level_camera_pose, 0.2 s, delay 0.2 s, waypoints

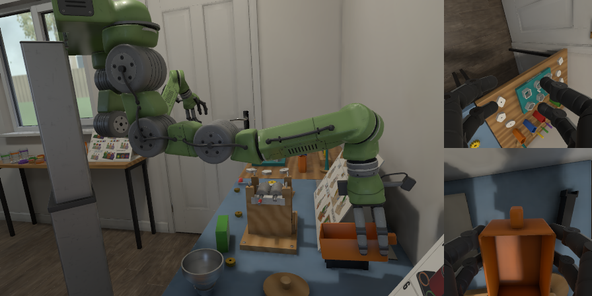R 301 347 548, 11 99 -6, -38 -1 -93, 73, tips 18 -45 147, 18 44 146, -18 44 146, -18 -45 146. L -129 145 1469, 32 81 50, 45 -59 67, 51, tips 19 34 146, 18 -33 147, -18 -34 146, -18 34 146. Base. Camera 466, -2 21 98, 100 8 0
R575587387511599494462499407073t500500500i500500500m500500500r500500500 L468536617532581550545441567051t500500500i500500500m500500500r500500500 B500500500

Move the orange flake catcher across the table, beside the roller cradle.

R568561401534592483439508421058t500525496i500462491m500462491r500539491 L468536617532581550545441567052r500501500
